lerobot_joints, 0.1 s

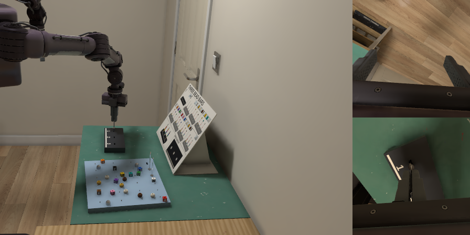R joints 86 0 -115 54 -67 11 -79, 563 -15 92, 0 0 -100, 71 -70 0, 2. L joints 3 121 0 127 -72 26 131, 351 374 320, 0 0 -100, 0 100 0, 110. Torso joints 809. Base. Camera -267 -1477 764, 59 72 -36, 79 -61 8
{"right_j1.pos": 86.1, "right_j2.pos": 0.0, "right_j3.pos": -114.8, "right_j4.pos": 53.8, "right_j5.pos": -67.1, "right_j6.pos": 10.9, "right_j7.pos": -78.7, "right_grip.pos": 2, "left_j1.pos": 3.1, "left_j2.pos": 121.4, "left_j3.pos": -0.2, "left_j4.pos": 127.5, "left_j5.pos": -72.1, "left_j6.pos": 26.3, "left_j7.pos": 130.8, "left_grip.pos": 100, "t1.pos": 809.4, "forward.pos": 0.0, "left.pos": 0.0, "turn_left.pos": 0.0}

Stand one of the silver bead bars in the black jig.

{"right_j1.pos": 85.8, "right_j2.pos": 0.0, "right_j3.pos": -115.0, "right_j4.pos": 53.6, "right_j5.pos": -66.8, "right_j6.pos": 10.8, "right_j7.pos": -78.8, "right_grip.pos": 0, "left_j1.pos": 3.2, "left_j2.pos": 121.4, "left_j3.pos": -0.2, "left_j4.pos": 127.5, "left_j5.pos": -72.1, "left_j6.pos": 26.3, "left_j7.pos": 130.8, "left_grip.pos": 100, "t1.pos": 809.4, "forward.pos": -0.1, "left.pos": -0.2, "turn_left.pos": 0.0}
